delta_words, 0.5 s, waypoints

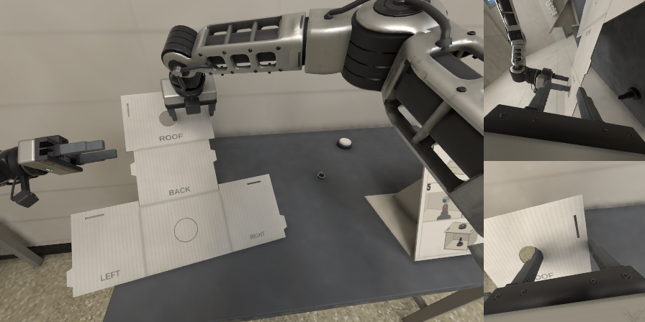R -132 242 489, -16 81 56, 96 0 28, 87. L -307 264 354, 96 0 28, -17 81 56, 50. Base. Head -17 40. Camera 466, 0 64 77, 100 0 0

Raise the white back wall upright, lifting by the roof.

R left 3 near 1 tipaway 0 close 10 L left 3 up 1 near 2 tipaway 0 B500500500
